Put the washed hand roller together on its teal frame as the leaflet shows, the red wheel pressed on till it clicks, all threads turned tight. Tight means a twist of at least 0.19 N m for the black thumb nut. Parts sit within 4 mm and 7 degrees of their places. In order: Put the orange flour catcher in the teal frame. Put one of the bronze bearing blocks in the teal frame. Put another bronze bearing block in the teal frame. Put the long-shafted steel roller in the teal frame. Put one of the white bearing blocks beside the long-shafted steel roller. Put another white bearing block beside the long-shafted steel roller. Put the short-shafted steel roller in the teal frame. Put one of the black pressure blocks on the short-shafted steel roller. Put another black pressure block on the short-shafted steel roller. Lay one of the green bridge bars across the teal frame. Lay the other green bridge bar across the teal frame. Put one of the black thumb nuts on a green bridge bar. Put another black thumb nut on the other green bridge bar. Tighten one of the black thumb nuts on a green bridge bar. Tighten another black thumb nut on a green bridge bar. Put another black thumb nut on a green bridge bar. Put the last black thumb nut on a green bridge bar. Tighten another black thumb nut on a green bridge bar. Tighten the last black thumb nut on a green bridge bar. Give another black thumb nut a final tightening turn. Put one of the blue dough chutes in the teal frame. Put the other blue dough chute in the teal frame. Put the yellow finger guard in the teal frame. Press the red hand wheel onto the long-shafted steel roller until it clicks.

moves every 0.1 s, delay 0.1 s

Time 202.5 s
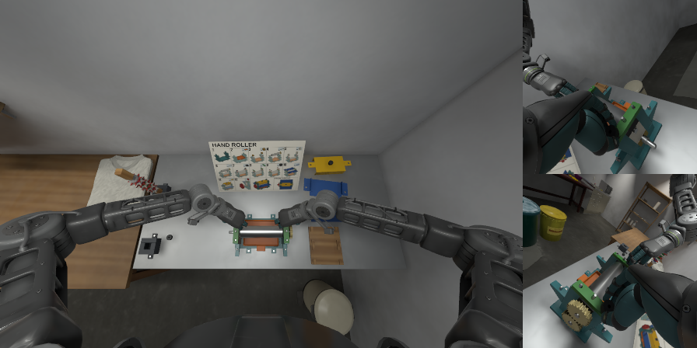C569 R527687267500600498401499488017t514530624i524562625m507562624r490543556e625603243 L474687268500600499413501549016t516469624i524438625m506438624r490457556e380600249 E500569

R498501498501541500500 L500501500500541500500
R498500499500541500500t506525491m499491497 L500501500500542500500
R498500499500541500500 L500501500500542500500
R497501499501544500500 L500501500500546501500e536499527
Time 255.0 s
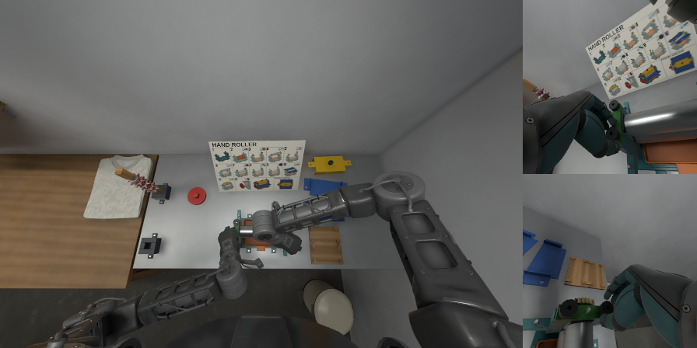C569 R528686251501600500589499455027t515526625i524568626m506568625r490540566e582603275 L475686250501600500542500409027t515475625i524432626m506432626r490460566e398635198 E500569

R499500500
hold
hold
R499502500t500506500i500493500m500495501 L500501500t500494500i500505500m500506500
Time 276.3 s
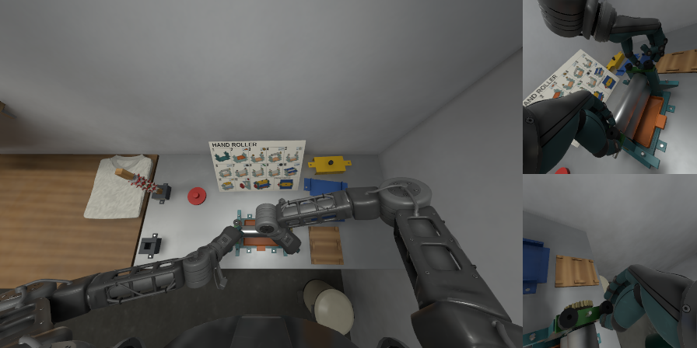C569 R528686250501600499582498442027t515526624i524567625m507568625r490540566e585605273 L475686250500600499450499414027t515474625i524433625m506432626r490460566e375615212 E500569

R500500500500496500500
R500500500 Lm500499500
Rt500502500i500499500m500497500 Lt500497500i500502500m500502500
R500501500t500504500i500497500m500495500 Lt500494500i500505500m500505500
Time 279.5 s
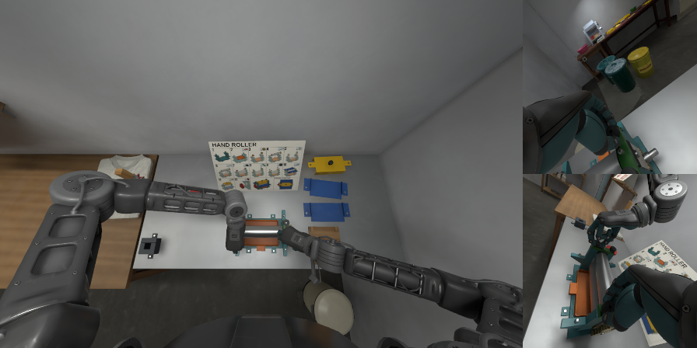C569 R527688250499600499426500567016t511529624i523559625m506562625r490542556e628614207 L475688251500600499521501598015t518469624i524437625m506440625r490457556e409595275 E500569

R501499500501528499500 L498501500500523501500t497470488m500511495
hold
Rt510528489i497489496m499480490
L497500501500500500500t493471488m500509495
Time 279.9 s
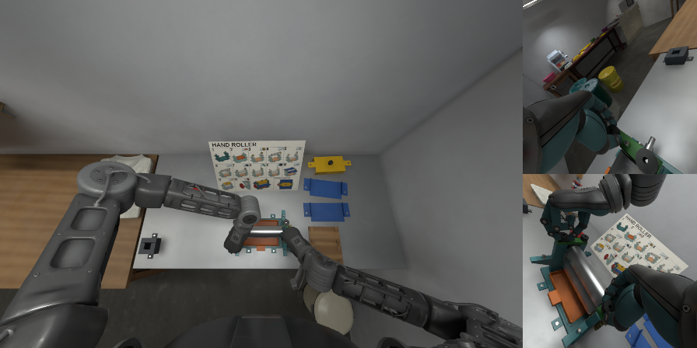C569 R527688250499600500453499588014t510531623i526558625m506563625r490543556e624619201 L475688250500600499548501588014t522468624i525437625m505442624r490457556e415595277 E500569

hold
Rt510527489i496487494
R499499501499511500500 L498501500500511500500
R499500501499534500500e473524477 L498501500500534500500t492471488m501510495e528495510
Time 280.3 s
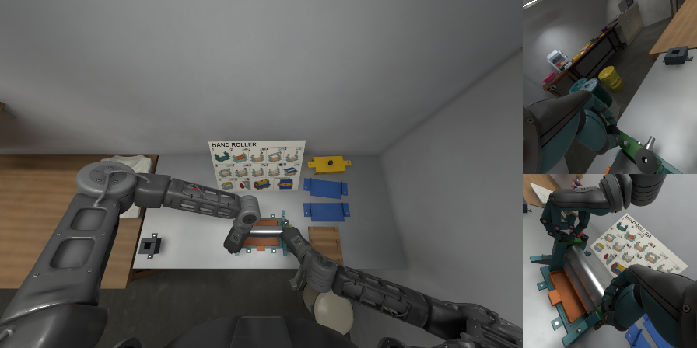C569 R527688250499600500453499588014t510531623i525559625m505562625r490543556e624619201 L475688251500600499548501588013t520468624i525437625m504441624r490457556e414595277 E500569

R499499501500542500500t512527489i496488495 L498500500500542501500
R500500500500527499500 L498500501500526501500
Rt517528489i496489496m500480490
Lt490471487i497517494m501509496
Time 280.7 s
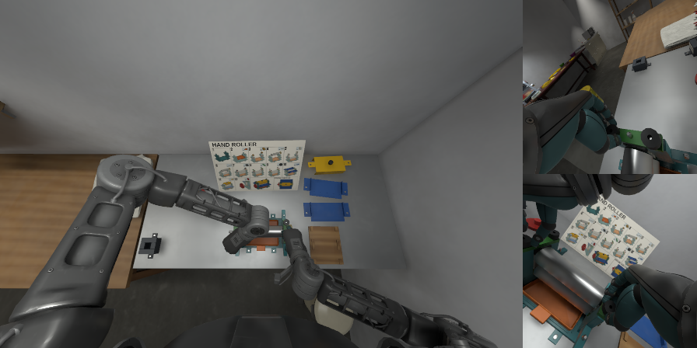C569 R526687250499600500493500600013t508531623i525557624m505562625r490543556e613627192 L475688250499600498579501561013t521468624i525437625m505442624r490457556e425593280 E500569

hold
L497500501501509500500
L497500501501526500500e510504500
Rt516528489 L498500501500531500500t489471487e508511497
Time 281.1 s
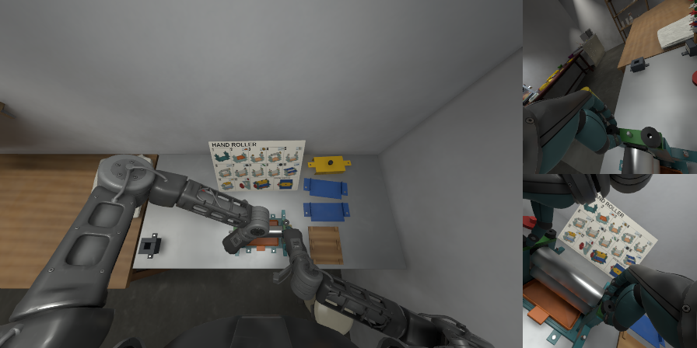C569 R527687250500600500494500600015t510531623i525559625m509562625r490543556e613628192 L475688250500600499582501557013t520468624i525437625m505442624r490457556e425593280 E500569

L498500502500519501500
hold
R499500500t516529488i496486495 Lt487471487i496518493m501508496
hold
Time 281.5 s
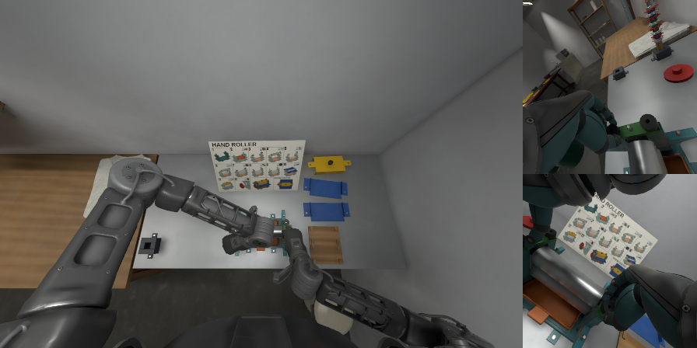C569 R527687250500600500494500600015t512531624i525559625m509562625r490543556e613628192 L475688250499600499594502533013t520468624i524436626m505442624r490457556e428596280 E500569

Rt510516495i497492497m497488495
Rt500502500i499499500m500499500
Rt500498500i500502500m501502500
Rt500496500i500504500m502503500
Rt502492500i500510499m500507499r500499502
Rt503493500i499510499m499507499r500498506
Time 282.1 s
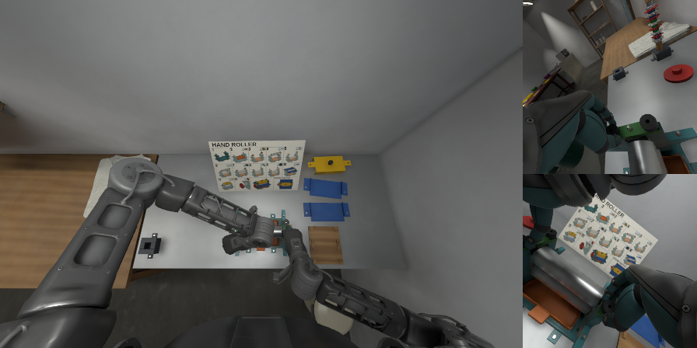C569 R527687250500600500494500600020t511528624i526562626m509565626r490543556e613628192 L475688250499600499594502533013t520468624i523436626m505442624r490457556e428596280 E500569

Rt503497501i498508500m498507500r500497507
Rt502501500i498502500m498505500r500498506
Rm498504501r500499504
Rt501501500i500498500m498504501r500500503
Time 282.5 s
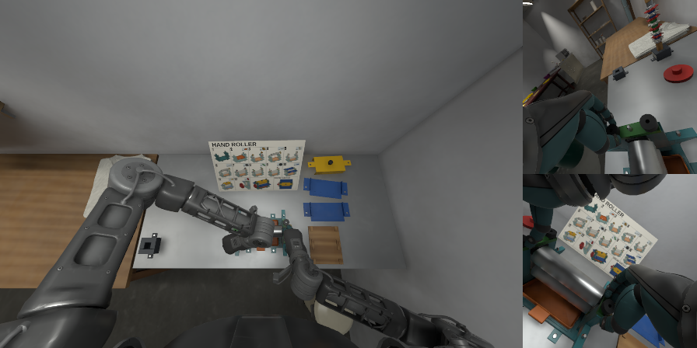C569 R527687250500600500494500600033t514523624i524572625m507570624r490540563e613628192 L475688250499600499594502533014t520468624i523436626m505442624r490457556e428596280 E500569

hold
R499499501m499502501
R499493501m500501501
R499480501
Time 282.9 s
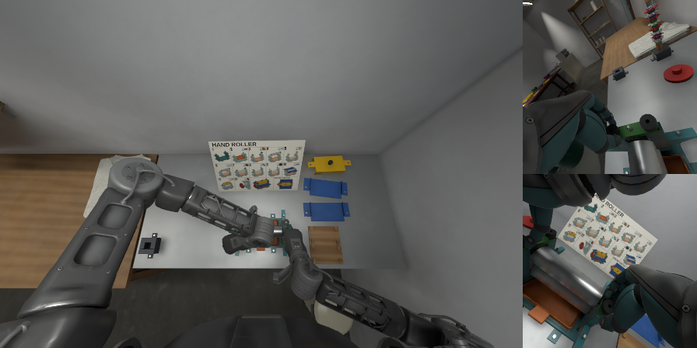C569 R527686250500600500494500600033t515524624i524570625m505573626r490540566e613628191 L475688250499600499594502533014t520468624i523436626m505442624r490457556e428596280 E500569

R499476501m501498500
R499485501m501497499
hold
hold
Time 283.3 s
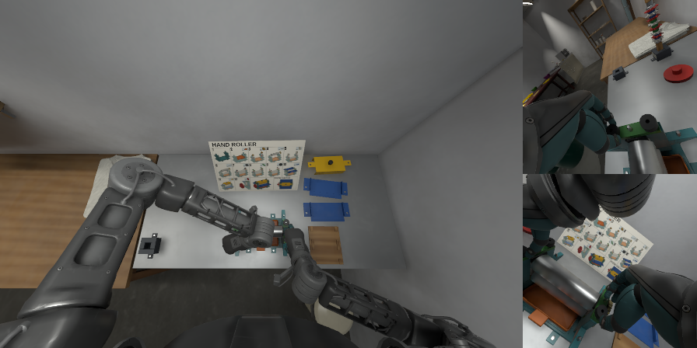C569 R527680250500600500494500600031t515524624i524570625m506570625r490540566e613627191 L475688250499600499594502533014t520468624i523436626m505442624r490457556e428596280 E500569

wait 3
R499499502
R498499502
hold
hold
Lt487471487i498519493m502507497
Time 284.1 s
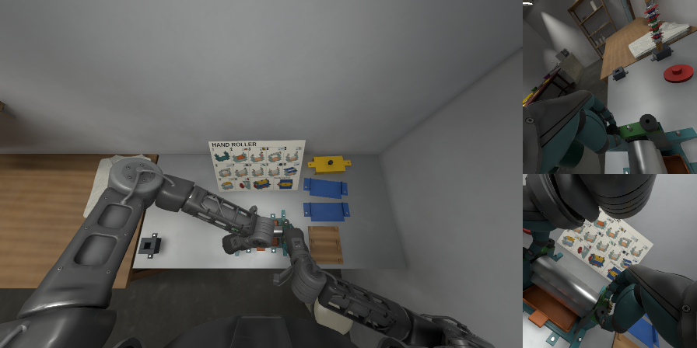C569 R526680250500600500494500600031t515524624i524570625m506570625r490540566e613628192 L475688250499600499594502533014t520468624i523436626m505442624r490457556e428596280 E500569

hold
Rt500497501i499505502m500497499
Rt500487502i497516503m499484489
Rt500475501i495527501m499477472
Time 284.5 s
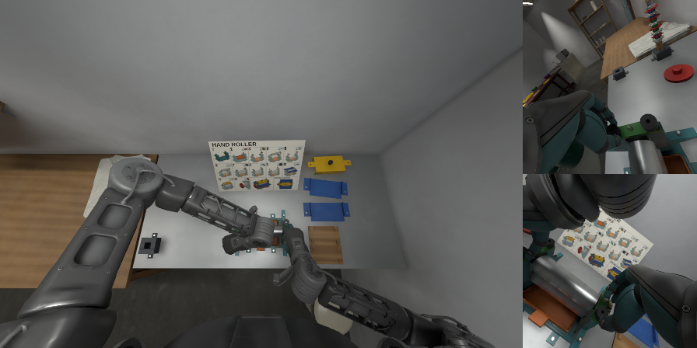C569 R526680250500600500494500600034t515522625i524573627m506568624r490540566e613628192 L475688250499600499594502533014t520468624i525437625m506442624r490457556e428596280 E500569

Rt501470498i495528497m500478457
Rt501477497i494519496m501489467
Rm501497482
Rm501499494
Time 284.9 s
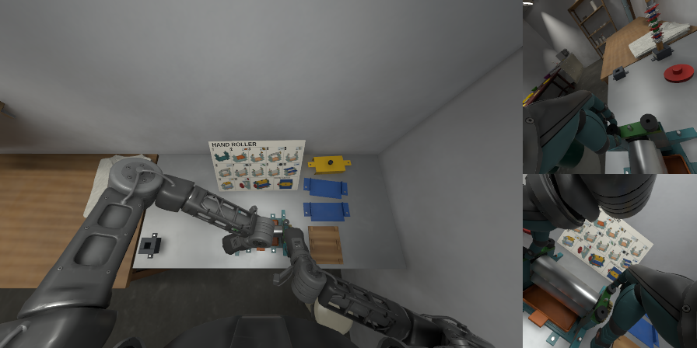C569 R526680250500600500494500600068t515490624i517604624m506543580r490540566e613628192 L475688250499600499594502533014t520468624i526437625m506442624r490457556e428596280 E500569

Rm500501495
hold
hold
hold
hold
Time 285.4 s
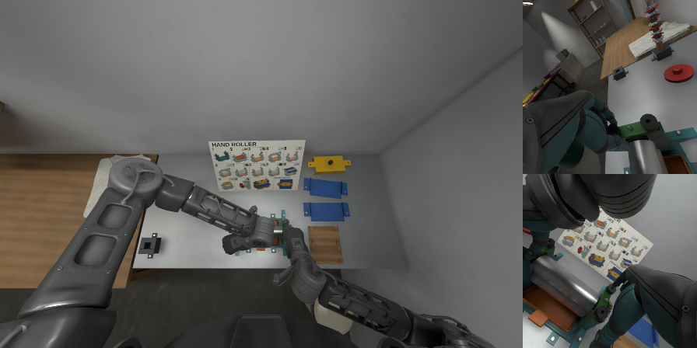C569 R526680250500600500494500600072t516488623i515606624m506544574r490540566e613628192 L475688250499600499594502533014t520468624i526437625m506442624r490457556e428596280 E500569

hold
R506502511500497500500t500506501i500488502 Lt490479492i497513496m500504498
R513504520500493500500t500511501i500482498 Lt496494498i499504499m500501499
R519507528499485499500t500514501i500484496 Lt500501500i500499500m500499500
R521510530499477499500t499512496i500487485 Lt500503500i500497500m501496500
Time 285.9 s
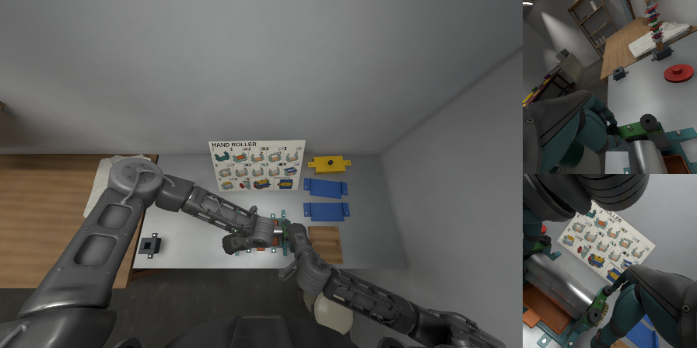C569 R530681255500600499487501599055t516496624i515590624m506544574r490540566e616626194 L475688250499600499594502533015t520469624i525436626m505442624r490457556e428596280 E500569

R525511534499471498500t499512490i500489485 Lt499505500i500495500m501493501
R528512535498467498500t500513483i501490489 L498497504t496507499i499492499m501487501r500502505
R529512535498466498500t501510486i501490496 L498488503500498499500t495505500i499496500m501488501r500503506
R531512532498467498500t501511491i501490499 L500479499500495499500t496502500i499499500m501494501r500502507
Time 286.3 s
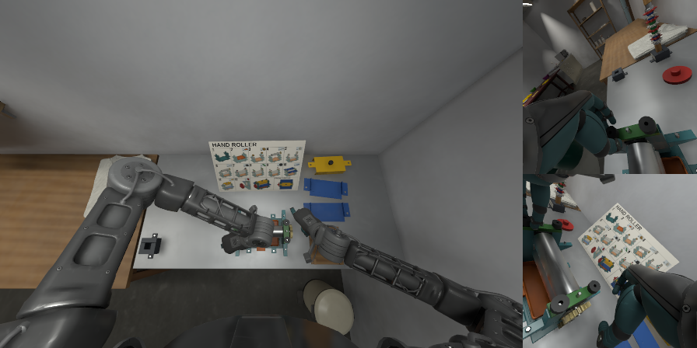C569 R541686269504600498447504585031t516514612i516575608m506544574r490540566e629613208 L474687251499600499595502532030t519476624i525429625m506432625r490459559e428595280 E500569

R529512528497469498500t501510497i501495500 L499478498500489500500m500500501r500500505
R528512526497471498500t501512499i500495500 L499481500500483500500t499499500m500502500
R526515523498472499500t500501500i500498499e502483529 L496485499500479500500r500500502
R525520519498473498500t500502499i501493497m500500498r500500498e498490527 L494487499500476500500
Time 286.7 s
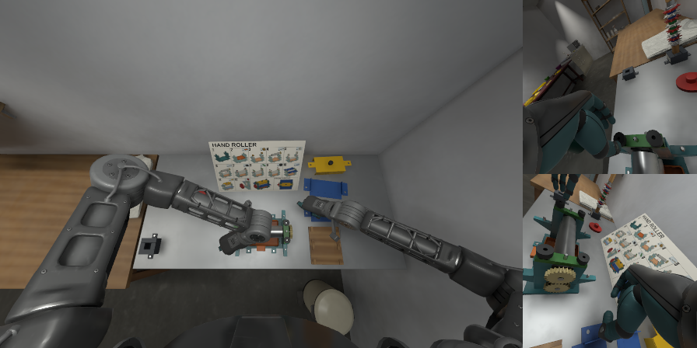C569 R553691281508600497416508554014t517526606i517567608m506544574r490540566e634601221 L474678251500600499587501549031t516476624i524430625m506430625r490459565e422592280 E500569

R522524517498472498500t500499500i500498500m500500501r500500501e492501524 L491489499500474500500
R518532513498470498500t501503500m500500501r500500501 L487492501499471500500
R514539508498469498500 L483495502499468500500
R508541504498473499500t501507498i501493498m500500498r500500498 L481498504500467500500
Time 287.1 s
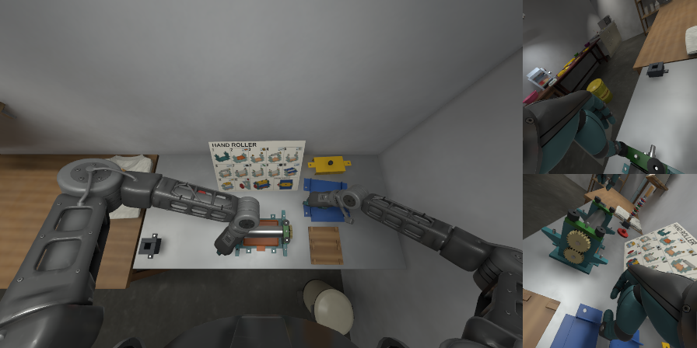C569 R563703287512599499402512515012t517527606i518565607m506544574r490540566e631601231 L470674251500600499561501579031t516476624i524430625m506430625r490460566e410591277 E500569

R504537502499480499500t500501500i500499500m501500500r499500500 L481498504500467500500
R502528500500489499500t500505498i501495498m500500499r500500499 L482499505500467500500
R501518499500496499500t500498501i500504501m500500501r500500501 L482499506500467500500
R501509500 L482499507500467500500e464491473
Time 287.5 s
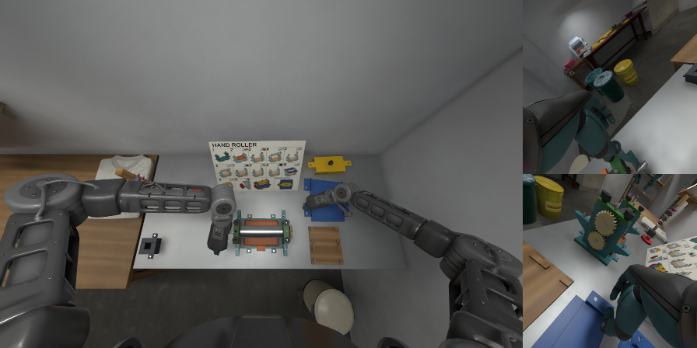C569 R564717288513599500401513491006t518532605i518561606m506543573r490540565e623610237 L462673253500600499517501599031t516476624i524430625m506430625r490460566e393589268 E500569

R500503500m500500501 L483498507500467500500e466489472
Rt500499501i499501501 L483498508500468500500e467490469
L483498507500468500500e470491467
L483499507500467500500e472490466
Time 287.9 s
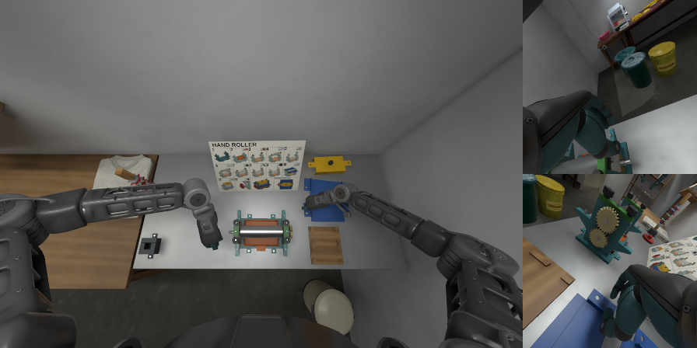C569 R564718288513599500401513491010t518529606i518565608m506543574r490540566e622611237 L455672256500600499470501595031t516476624i524430625m506430625r490460566e378585255 E500569

L483499508500467500500e475489466
L483498509500468499500
L483498509500468500500
L484498509500467500500
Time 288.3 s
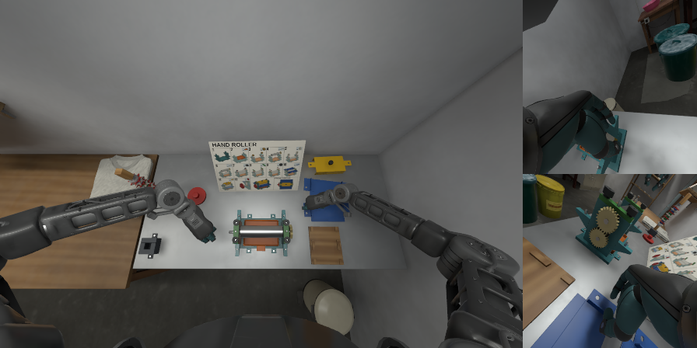C569 R564718288513599500401513491010t518529607i517565608m506543574r490540566e622611237 L448672259501600499429501571031t516476624i524430625m506430625r490460566e368581241 E500569

L484498509501467500500
L485498509501467500500
L485499509500467500500
L485499511500468500500
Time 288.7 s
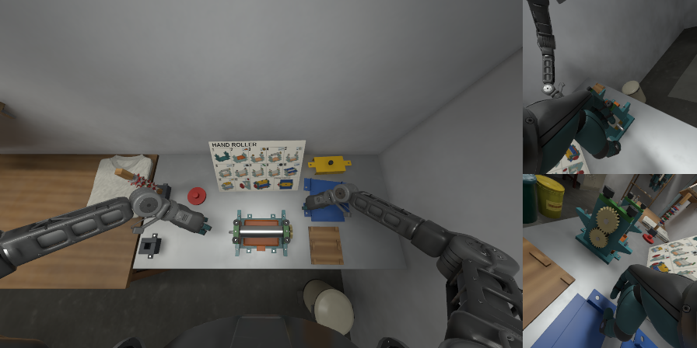C569 R564718288513599500401513491010t518529607i517565608m506543574r490540566e622611237 L441671263500600499404500530031t516476624i524430625m506430625r490460566e361577227 E500569

L486500511500468500500
L488503511501467499500
L489507511501468500500
L492513508500470500500
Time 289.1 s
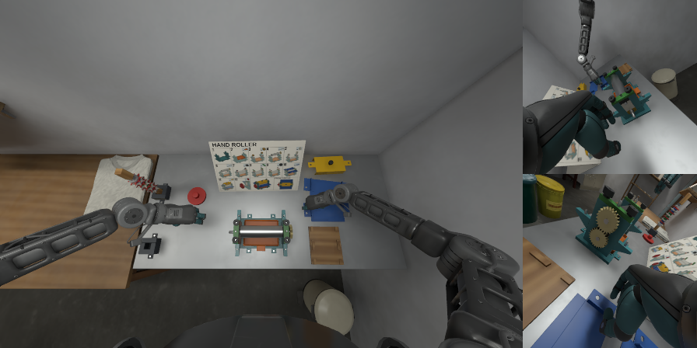C569 R564718288513599500401513491010t518529607i517565608m506543574r490540566e622611237 L435672268501600500402501482031t516476624i524430625m506430625r490460566e359573216 E500569

L496517505500475500500
L499519502500484499500
L501516501500492499500
L501510500500497500500
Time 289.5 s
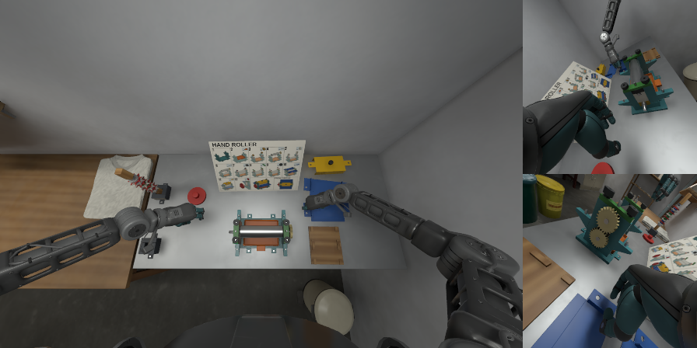C569 R564718288513599500401513491010t518529607i517565608m506543574r490540566e622611237 L434679270501600500411501454031t516476624i524430625m506430625r490460566e358573215 E500569

hold
hold
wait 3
R501500499
hold
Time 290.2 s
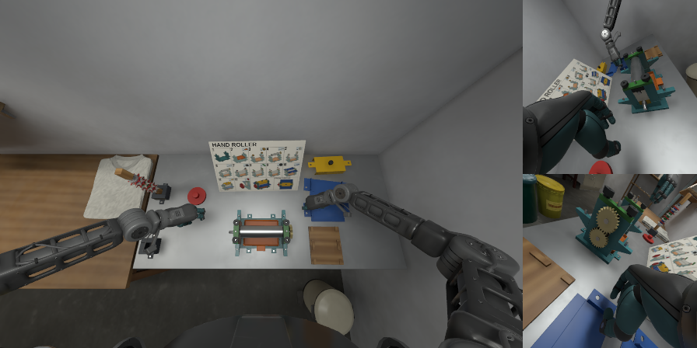C569 R564718288513599500401513491010t518529607i517565608m506543574r490540566e622611237 L434680269501600500412500453031t516476624i524430625m506430625r490460566e359575216 E500569

hold
hold
R501515500
R502529500500501499500
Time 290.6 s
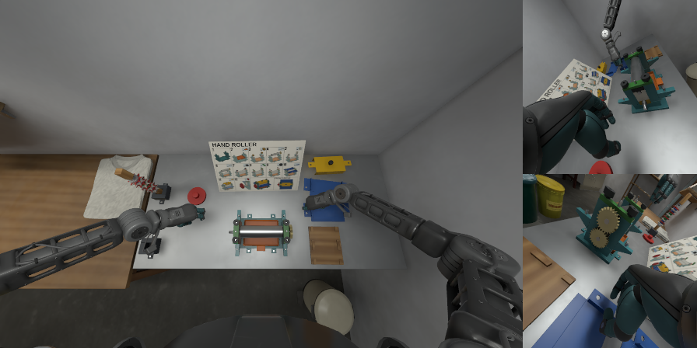C569 R565718288513599500401513491010t518529607i517565608m506543574r490540566e622611237 L434680270501600500412500453031t516476624i524430625m506430625r490460566e359575216 E500569

R501531499 L499500500
R500522500
R501512501
hold
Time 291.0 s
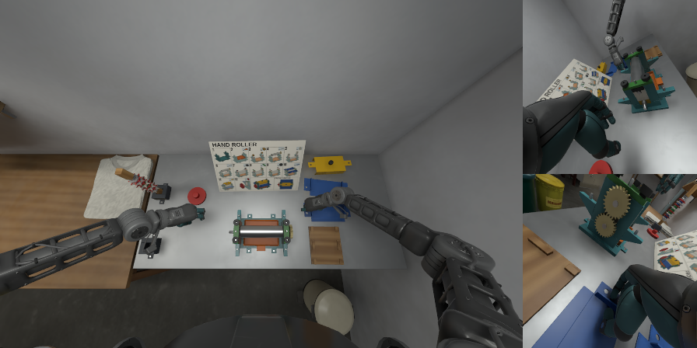C569 R565729288514599500401514492010t518529607i517565608m506543574r490540566e616617238 L434680270501600500412500453031t516476624i524430625m506430625r490460566e359575216 E500569

hold
R502502500t500505500i500497502
hold
Ri500497501
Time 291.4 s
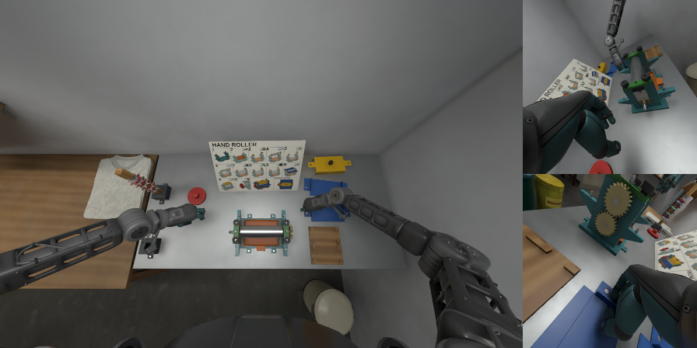C569 R565729288513599500401513492006t518531607i518562607m506543574r490540566e616618238 L434680270501600500412500453031t516476624i524430625m506430625r490460566e359575216 E500569

Rt500503500i500496501
Ri500496501
Rt500502499
Rt500497499i500496501
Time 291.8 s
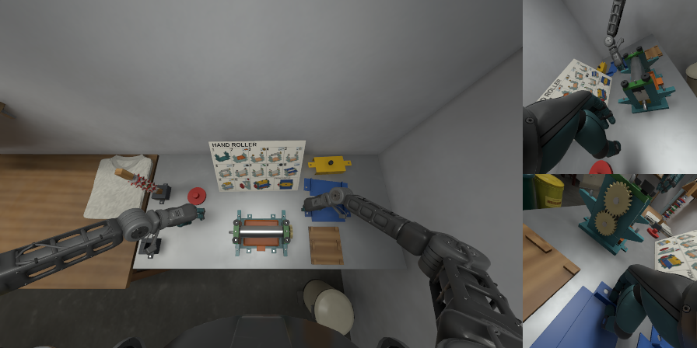C569 R565729288513599500401513492000t518535607i519556607m506543574r490540566e616618238 L434680270501600500412500453031t516476624i524430625m506430625r490460566e359575216 E500569

Ri500496501
Rt500498500
Rt500505498i500498499
Rt501515493i502491493m500500498r500500498
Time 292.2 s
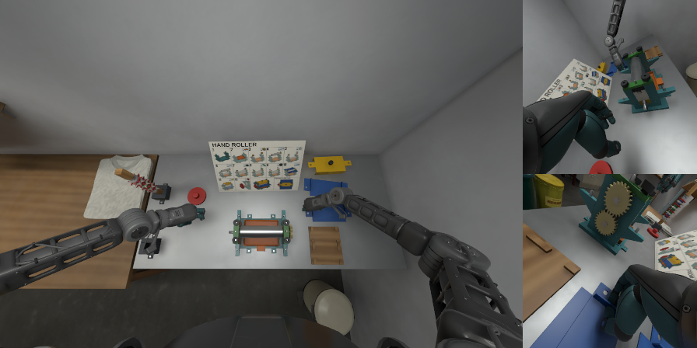C569 R565729288514599500401513492001t518532607i519552607m506543574r490540566e616618238 L434680270501600500412500453031t516476624i524430625m506430625r490460566e359575216 E500569

Rt503523486i504484487m500500497r500500497
R500499500t503522485i504483486m500500497
R500488500t503523485i504481486m500500497r500500497
R498474501i504480485m500500497r500500497e514483501
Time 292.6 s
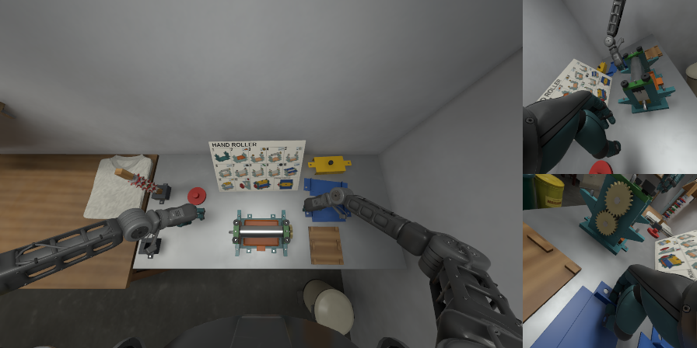C569 R565728288513599500401513492000t518537606i520551606m506543570r490540563e617617237 L434680270501600500412500453031t516476624i524430625m506430625r490460566e359575216 E500569

R492461505t503523484i505480484m500500497e517478504
R483455508t503523483i505480483m500500497r500501497
R467457510
R454463512m500500497r500501497
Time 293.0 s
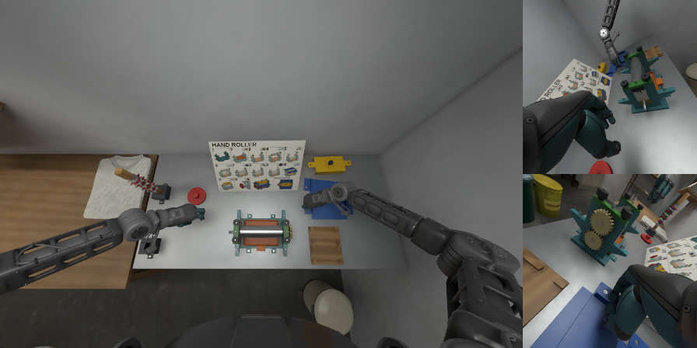C569 R560713290514599500401514492000t518537606i519551607m507544567r490541559e622610239 L434680270501600500412500453031t516476624i524430625m506430625r490460566e359575216 E500569

R444471513
R440477511500499500500
R438482509m500501498r500501499e471509526
R436484507e467509526
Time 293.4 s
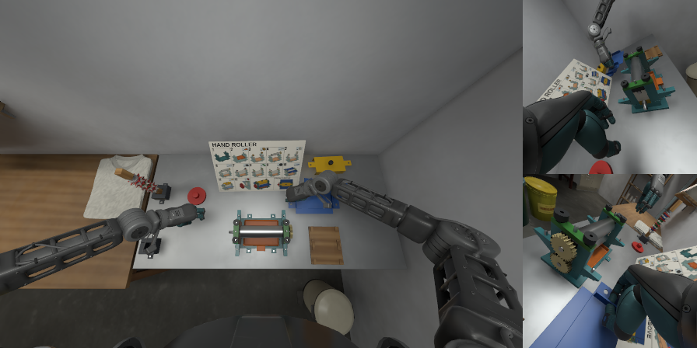C569 R537702295513599500401513491000t518537606i519551607m507544565r490541557e616611246 L434680270501600500412500453031t516476624i524430625m506430625r490460566e359575216 E500569

R436487505e464510525
R435489501e461511522
R435491497e458511520
R435492494e456510517
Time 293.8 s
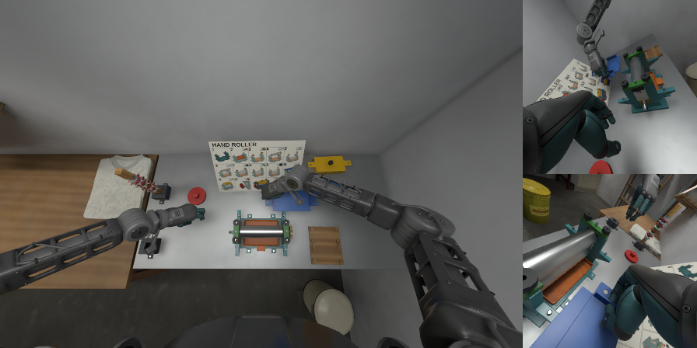C569 R510697296514599500401514491000t518537606i519551607m507545563r490542556e601616256 L434680270501600500412500453031t516476624i524430625m506430625r490460566e359575216 E500569

R437495488e456510513
R442498482e458510508
R456504481e468509503
R472509483
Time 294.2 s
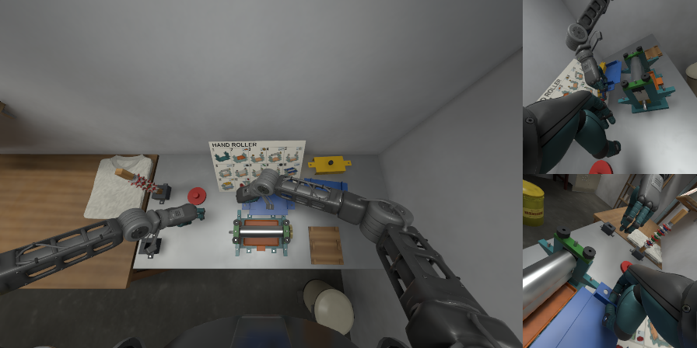C569 R485696290514599500401514491000t518537606i519551607m507545563r490542556e583620262 L434680270501600500412500453031t516476624i524430625m506430625r490460566e359575216 E500569

R489512490500500500500
R497512496
R501508500
hold
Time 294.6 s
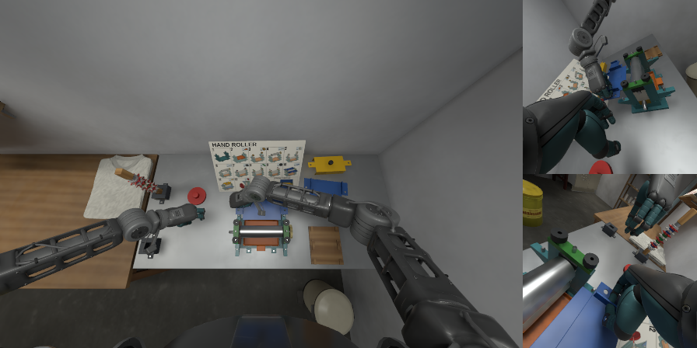C569 R480701287513599500401513491000t518537606i519551607m507545563r490542556e577623261 L434680270501600500412500453031t516476624i524430625m506430625r490460566e359575216 E500569

hold
hold
R499502496498500499500
R499505491497500500500
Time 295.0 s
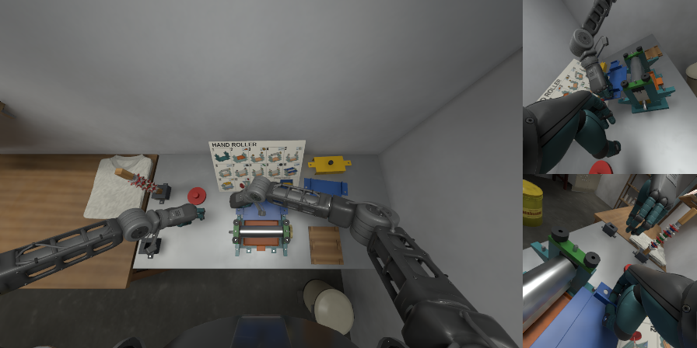C569 R480701287513599500401513491000t518537606i519551607m507545563r490542556e577623261 L434680270501600500412500453031t516476624i524430625m506430625r490460566e359575216 E500569

R499507487497500500500
R500507488497500500500
R499504493
hold
